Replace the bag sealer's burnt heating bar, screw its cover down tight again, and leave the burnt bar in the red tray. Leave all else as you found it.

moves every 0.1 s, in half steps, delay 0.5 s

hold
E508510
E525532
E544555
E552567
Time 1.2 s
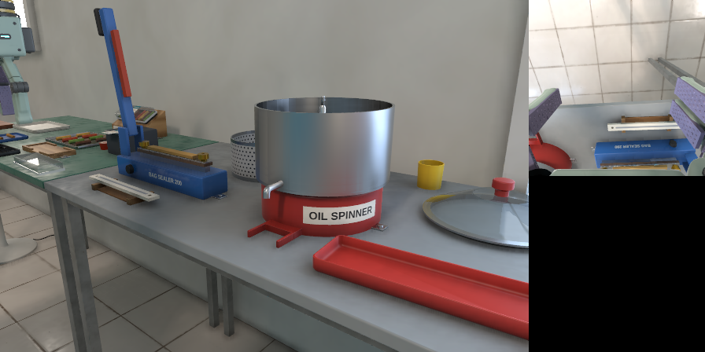C517 R401524407500600500429500570120e411482320

E543555
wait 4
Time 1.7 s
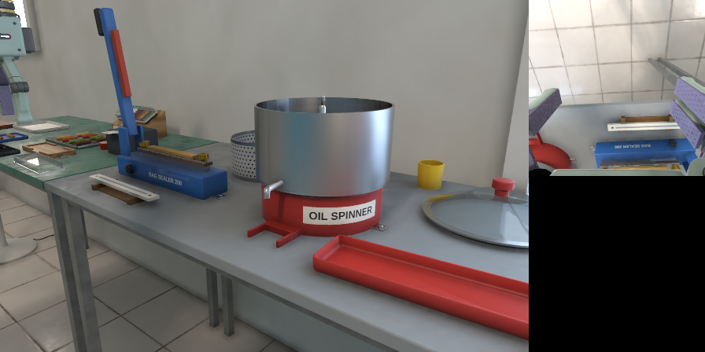C517 R401524407500600500428500570120e411482320

hold
hold
hold
B502498500
B509493502
B518485503
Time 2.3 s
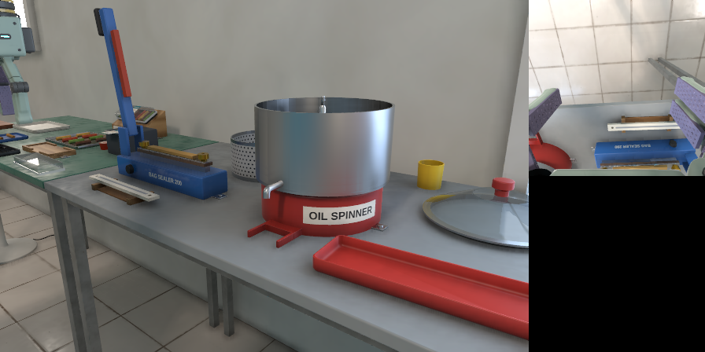C517 R401524407500600500428500570120e411482320

B527478505
B534471506
B539467507
B544463507
B548461508
B547461508
B547461508
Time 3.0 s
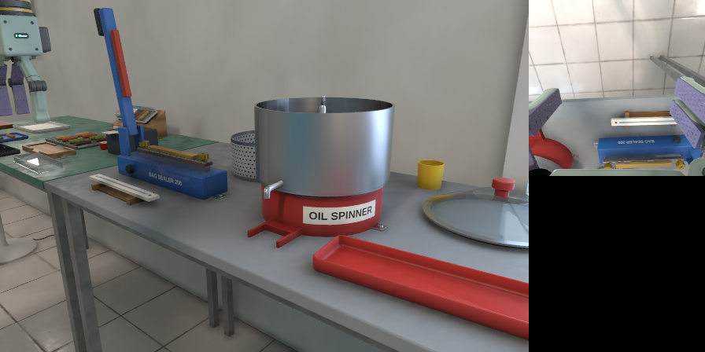C517 R409524409500600500428500569120e420482322

B543464508
B540466507
B534472506
B528477505
B519484503
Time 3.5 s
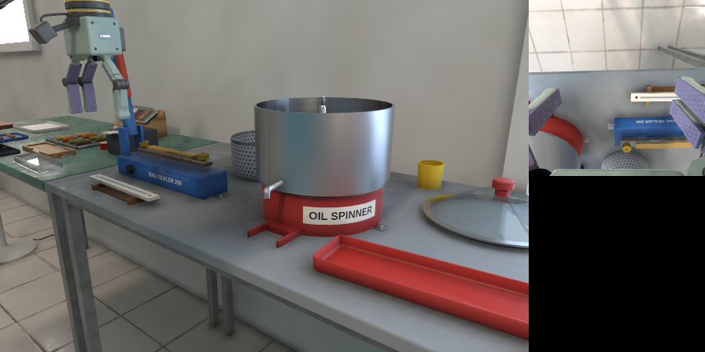C517 R436524416500600500426500567120e450482329

B510491502
hold
hold
hold
hold
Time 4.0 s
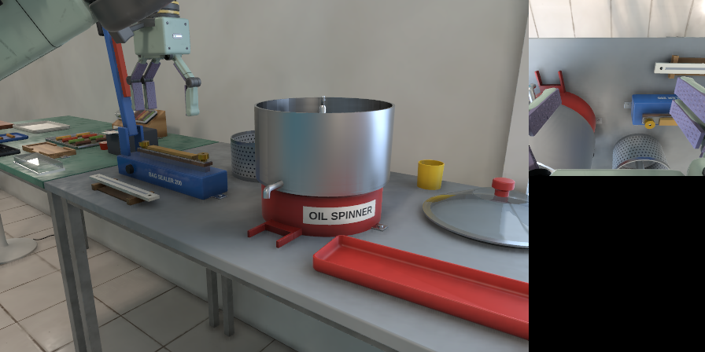C517 R460524422500600500424500565120e475482335

hold
hold
R499500514500482500460
R500502531500462500460
R500502550500442500460
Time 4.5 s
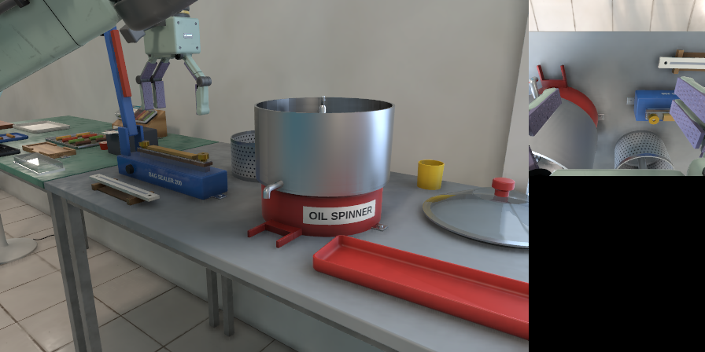C517 R462524423500600500424500565120e478482336

R499502564500426500460e523518573
R497502574500412500460e513496576
R500502579500404500460e508494580
R500502579502402499460e509510584
R498502581502402499461e502500580
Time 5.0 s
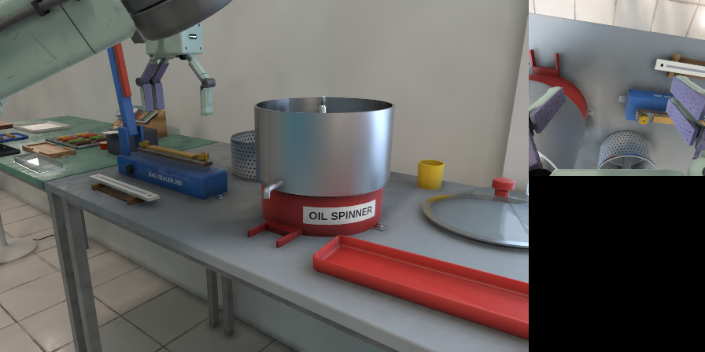C517 R462524427500600500413500550110e480484340

R497502574502410499500e496492569
R500500561502426499500e497502558
R501502547502444499500e499512545
R500502531502462499500e501510528
R499500514502480499500
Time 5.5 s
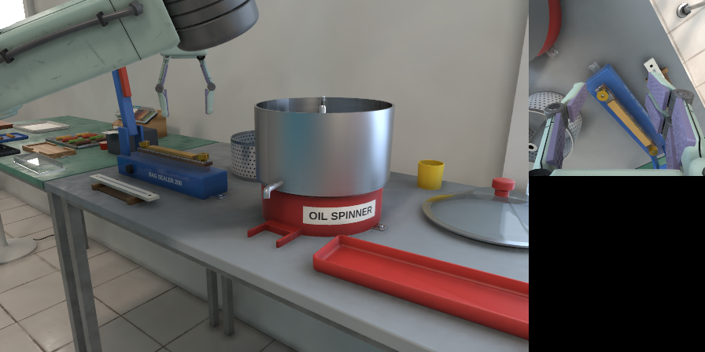C517 R462525447499600499405499468065e484486361

R500500503
hold
hold
R500504500500518500493
R501508502501540502500
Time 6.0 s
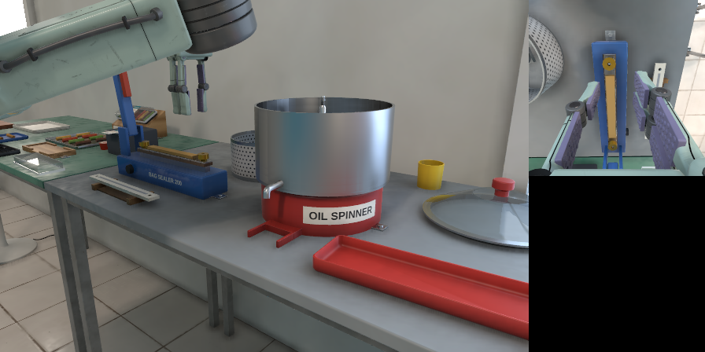C517 R462525460500600500435500424040e484487376

R503514500501562502500e497486490
R504520499500578500500e495482488
R503522500500592500500e495482491
R504524502500598500500e495482491
R506524500500600500500e493480492
R506524500500602500500e493480492
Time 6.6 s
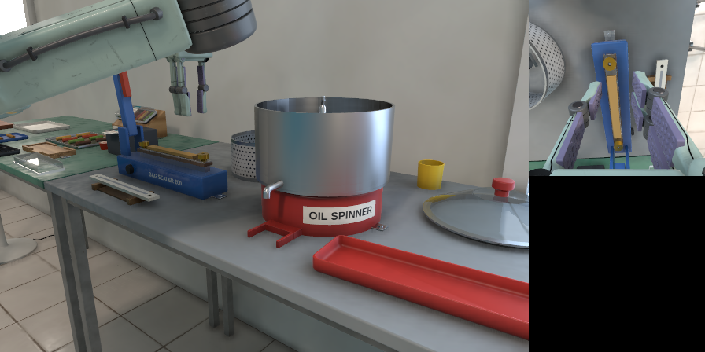C517 R462526461500600500426500433033e484487376

R504524502501602502500e502504496
R504524502501602502500e504512499
R506524500500602500500e503508497
R506524500500602500500e506516500
R504524502500604500500
